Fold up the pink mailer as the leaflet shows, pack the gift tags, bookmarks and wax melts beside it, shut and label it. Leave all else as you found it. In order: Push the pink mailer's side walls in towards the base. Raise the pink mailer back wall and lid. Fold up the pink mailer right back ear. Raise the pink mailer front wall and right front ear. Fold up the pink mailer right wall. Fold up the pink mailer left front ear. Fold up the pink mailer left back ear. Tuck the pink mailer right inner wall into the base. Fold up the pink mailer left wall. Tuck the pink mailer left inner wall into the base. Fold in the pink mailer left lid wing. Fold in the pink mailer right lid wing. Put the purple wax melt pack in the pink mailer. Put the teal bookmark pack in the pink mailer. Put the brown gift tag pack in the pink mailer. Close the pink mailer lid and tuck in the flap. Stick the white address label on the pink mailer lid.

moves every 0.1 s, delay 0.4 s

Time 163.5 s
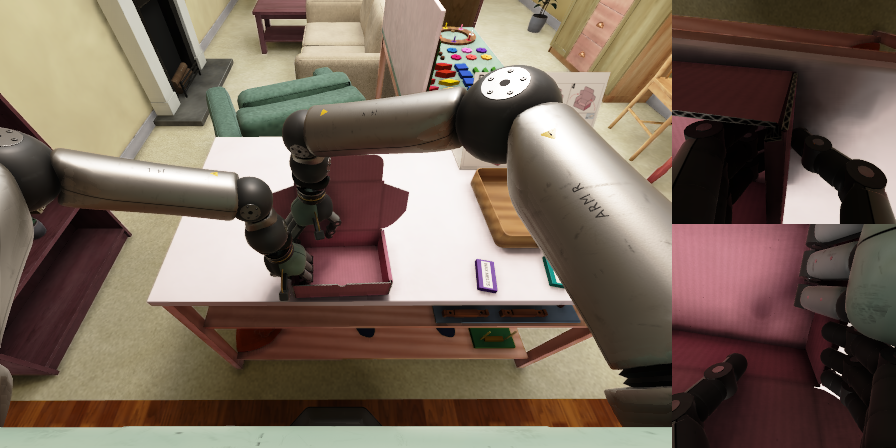C552 R486650355496600499405496470062t500459645i523539647m500539646r477539647e546547319 L476668336512598514401512499006t500513644i523489646m500489646r477490646e404560312 E500552

R506517498r500499502
R507520498r500498503
R507521498r500497504
R506521498r500495505
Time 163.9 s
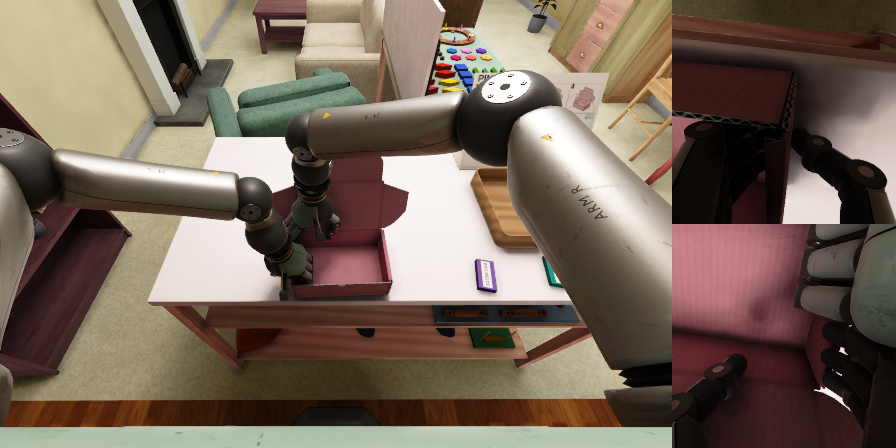C552 R485652355494600500405494470062t500459645i523539647m500538646r477540645e547549320 L475668337512598514401512499006t500513644i523489646m500489646r477490646e404561312 E500552

Rr500494506
Rm500501501r500493507
Rr500492507
Rr500488506
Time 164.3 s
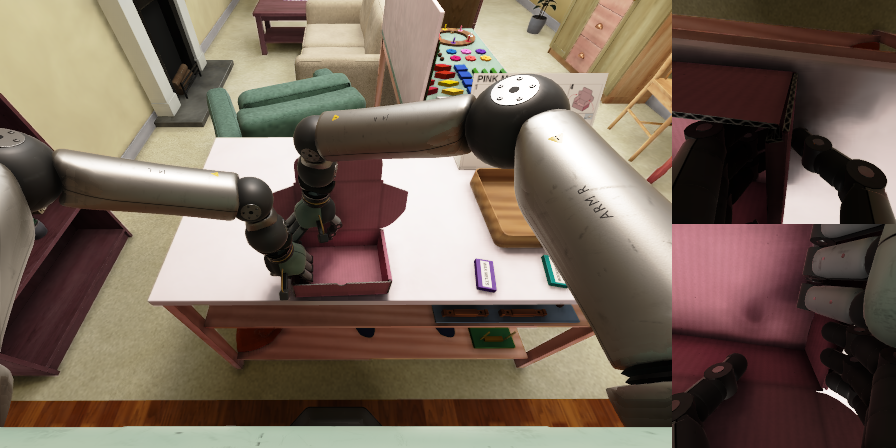C552 R486653356491600500405492469061t500459645i523539647m500538646r477543643e550550321 L475668337512598515401512499006t500513644i523489646m500489646r477490646e404561313 E500552

Rr500484505
Rm500500499r500480503
Rr500476503
R507517495r500473502
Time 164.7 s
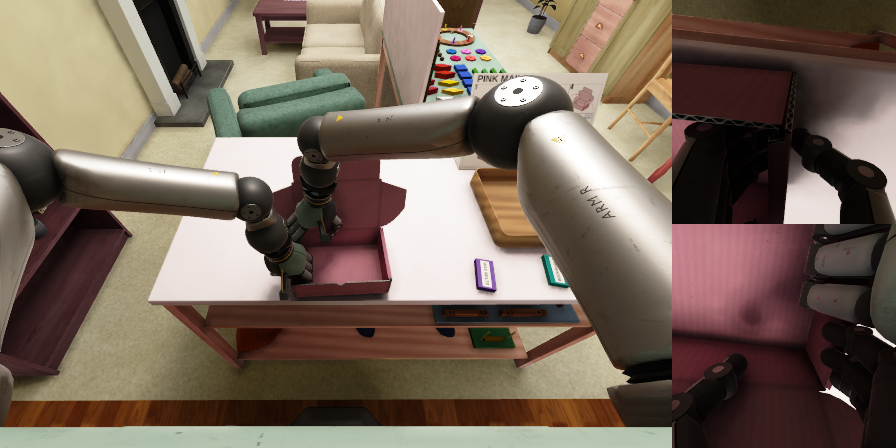C552 R486653357489599500405490469062t500459645i523539647m500539647r477548646e551550322 L475668337512598514401512499006t500513644i523489646m500490646r477490646e404561313 E500552

R507515495r500471501
R507513495r500470500
R507510496r500472499
R506507497r500475499
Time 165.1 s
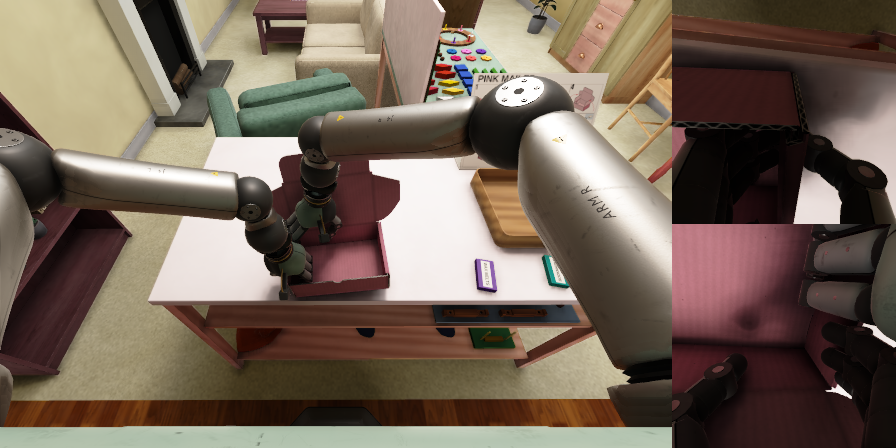C552 R486653357489599500405489470062t500459645i523539647m500539647r477552647e552550321 L475668337512598514401512499006t500514644i523490646m500490645r477491646e404561313 E500552

R506504497r500475498
R506501497m500501501r500475497
R505498498 Lt500494498i500506497
R503496498500502496500m500504501r500478495 Lr500507497
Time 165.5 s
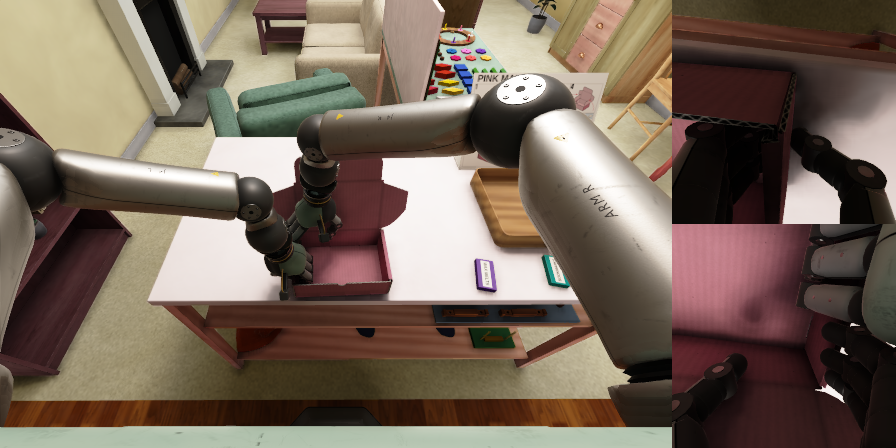C552 R486652356490599500405490469061t500459645i523539647m500538646r477543648e551550321 L475668337512598514401512499005t500513644i523490646m500490646r477491646e404561313 E500552

R499494497500505497500r500481495e489495498
R497493497500507498500m500508501 Li500503499r500510496
R497494498500507499500r500495498
R498497498500505500500m500501500r500514502
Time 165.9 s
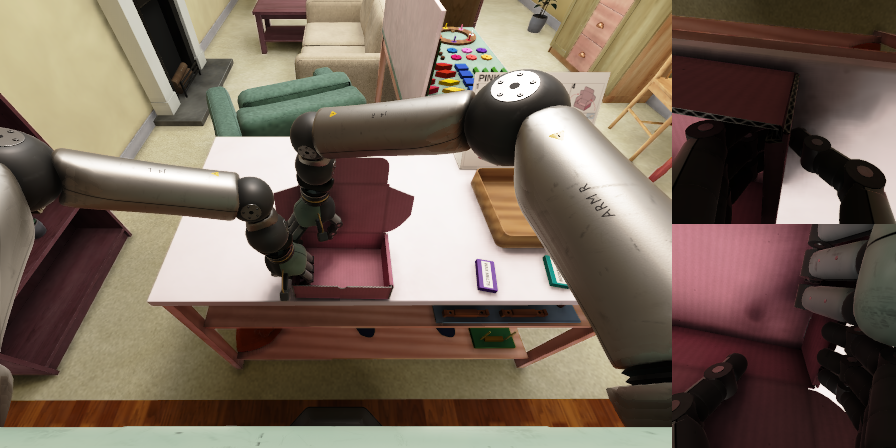C552 R486651355494600499405494470058t500459645i523539647m500535646r477536649e549548320 L476668336512598514401513499005t500512644i523490646m500489646r477488647e404560312 E500552

Rr500519502
hold
Rr500509500
Rm500499500
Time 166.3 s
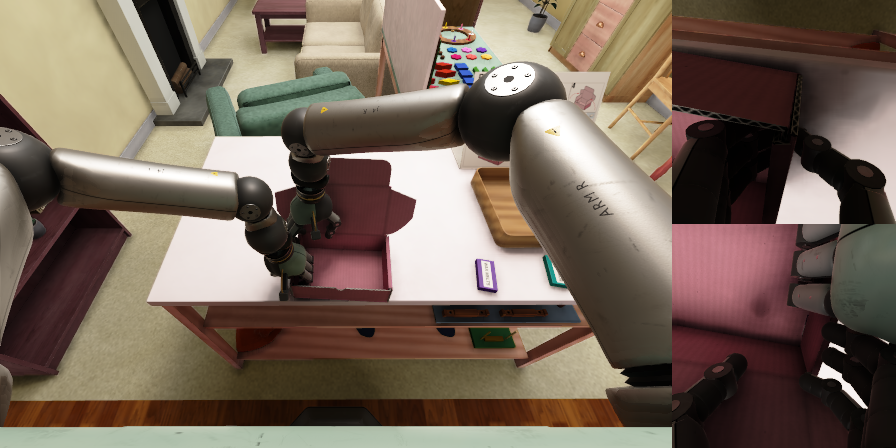C552 R485649354496600499403496477063t500459645i523539647m500540647r477519644e547546319 L476668336512598514401512500005t500513644i523491645m500490646r477488647e404560312 E500552

Lt500489496i500506498m500507498r500511496
Lt500486494i500507497m500509497r500512495
hold
Lt500485494i500508497r500512495
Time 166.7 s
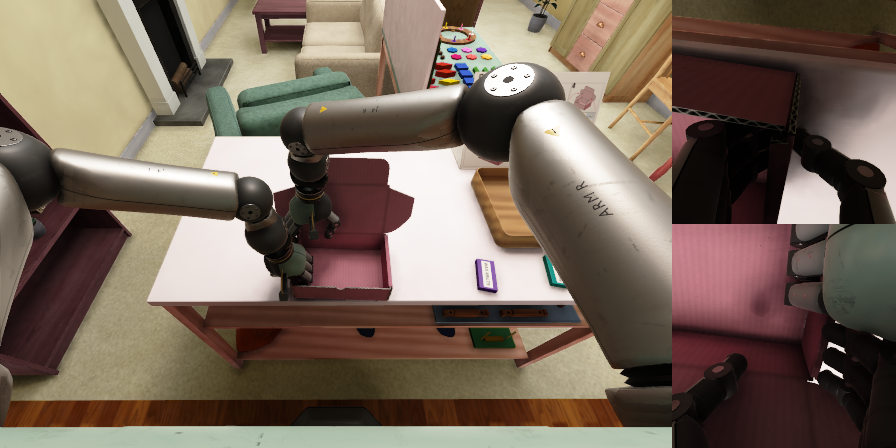C552 R485648354496600499402496480063t500459645i523539647m500540647r477536646e547547319 L476668336512598514401512499005t500513644i523491645m500490646r477489646e404560312 E500552

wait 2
R502501498500502500500
R504502497500504500500
R505505497500504500500
R504507497
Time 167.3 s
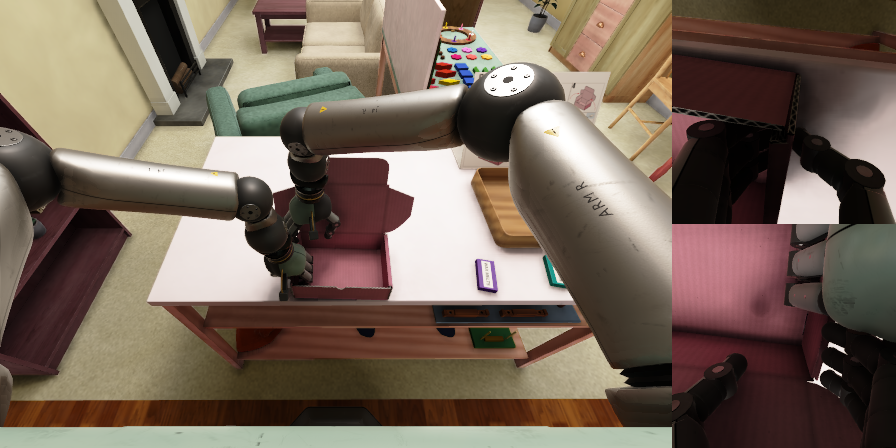C552 R485648354496600499402496480063t500459645i523539647m500539647r477539646e547547319 L476668336512598514401512499004t500512644i523491645m500490646r477490646e404560312 E500552

R504508498500501500500
R505509499 L501502499
R506512499 L501503499
R507514499 L501504500
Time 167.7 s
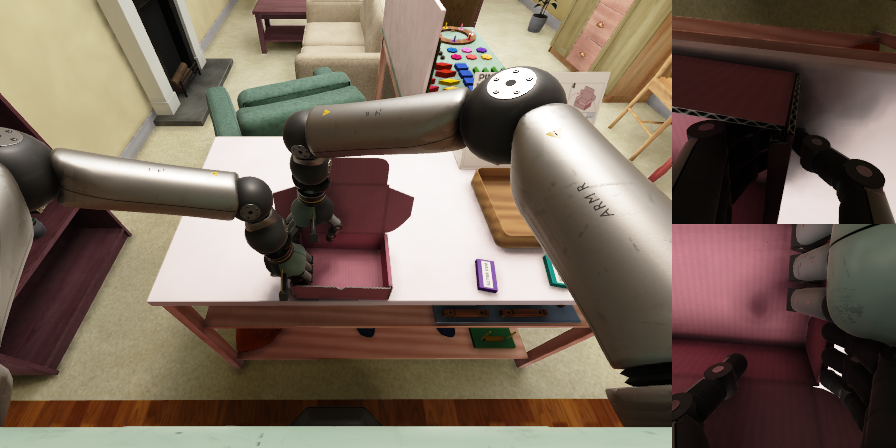C552 R486650353496600499401496484063t500459645i523539647m500540647r477539646e548548320 L476668336512598514401512499004t500512644i523491645m500490646r477490646e404560312 E500552

R507517499m500498501 L500506500
R507519498m500497501r500499501 L500507499
R507519498m500496502
R507519498m500495502r500498502 L501507500
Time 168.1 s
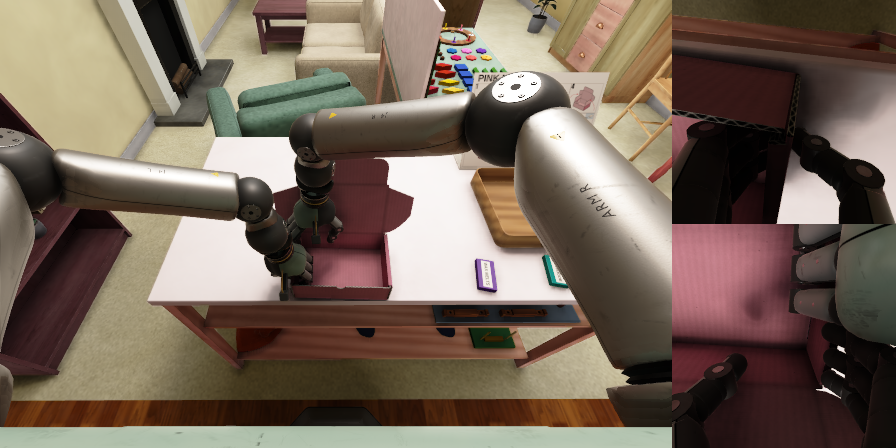C552 R486651354494600500401494485064t500459645i523539647m500541646r477539646e550549321 L476668336512598514401512499004t500512644i523491646m500490646r477489647e404561313 E500552

Rm500494503r500497503 Lt500487494m500509496r500513494
R506518498m500493503
Rm500493503r500496503
Rm500492503
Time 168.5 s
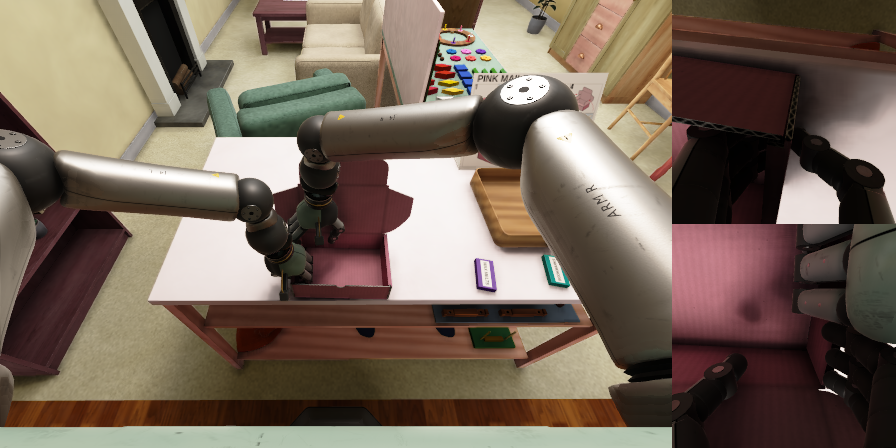C552 R487652355491600501402491484065t500459645i523539647m500542645r477541645e552550322 L475669337512598515401512499004t500512644i523491646m500490646r477489647e404561313 E500552

Rr500496502
Rm500492502r500495502
Rm500491502 Lt500490496i500505498m500507497r500509496
R505515498 L499505499t500497499i500502499m500502499r500503499
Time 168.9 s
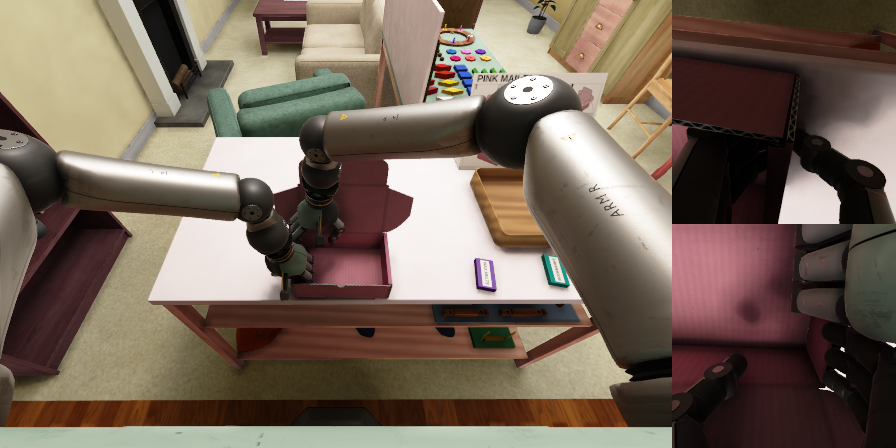C552 R487652355490599501402490484065t500459645i523539647m500542646r477541646e553550322 L476669338512598514401512499004t500512643i523491645m500491646r477490646e404561314 E500552

R504511498m500491502 Lt500501500i500499500m500499500r500499500
R502504498 L499503499
R501497498m500491501 L499501499t500501500m500499500r500499500
R501491499500498494500 L500500499t500501500i500498501e503498501
R501484499500494496500m500498499r500497500 L500499499t500503500i500496501m500497500r500498500e503497501
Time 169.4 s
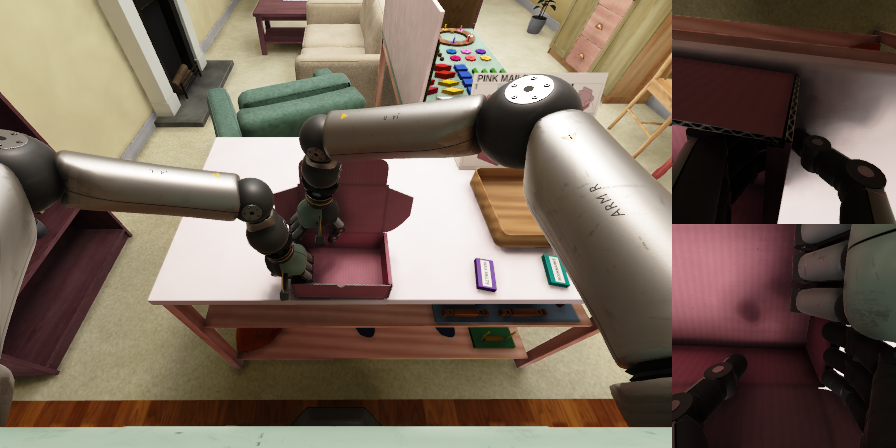C552 R487652355490599501402490484064t500459645i523539647m500541647r477540647e553550322 L476669337512598514401512499004t500512643i523491645m500490646r477489646e404561314 E500552

R502483499500493498500m500504498r500501499 L500498499t500508500i500489501m500492500r500492499
R503488499500494499500m500506499r500503499 Lt500513500i500484501m500489500r500489499
R502494499500496500500m500505499r500503499 Lt500510501i500488501m500490501r500490500
Lt500506501i500494501r500494501
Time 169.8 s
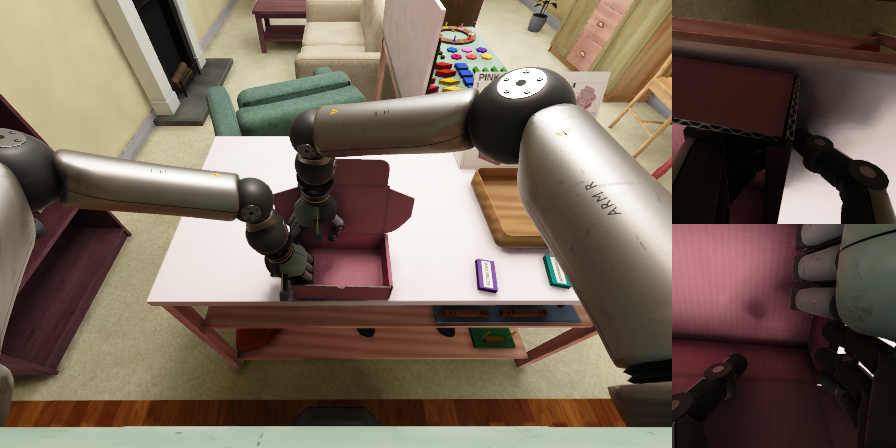C552 R487649353495600499402495482056t500459645i523539647m500533648r477536648e550548320 L476669336512598513401512499008t500514644i523490645m500488646r477487647e404561312 E500552

R501500499 L501499499
Rm500501500
R503500498t500498500i500501500m500502500r500502500 Lt500502500i500499500m500498500r500498500
R509499498t500495500i500505500m500506500r500505500 L501499499t500505500i500495500m500494500r500495500
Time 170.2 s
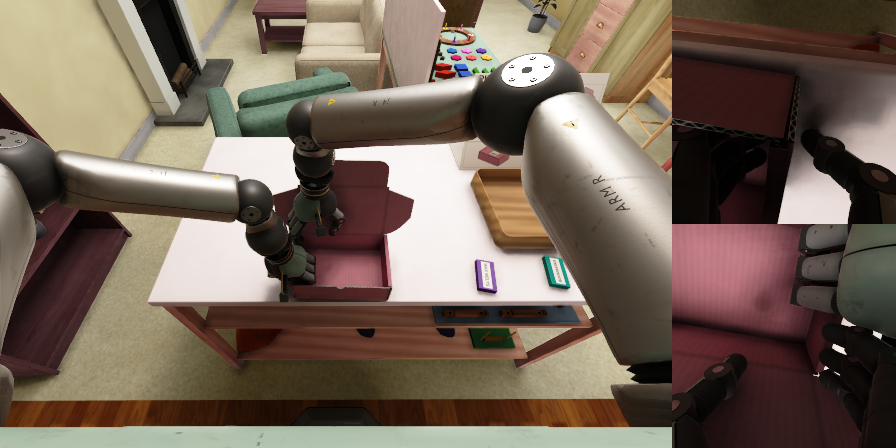C552 R488645354496600499403496474061t500459645i523539647m500538647r477538647e550545320 L475669336512598514401512499028t500524644i523476646m500478646r477478646e404561312 E500552

R517499497500501500500t500492500i500508500m500509500r500509500 L501498499t500509500i500491500m500491500r500491500
R526499492500505499500t500489501i500511500m500511500r500511500 L501496499
R532500486500510498500t500488501i500512500m500512500r500512500 L501493500
R532500481500514498500t500487500i500512500m500512500r500512500e530498499 L501485500500501497500
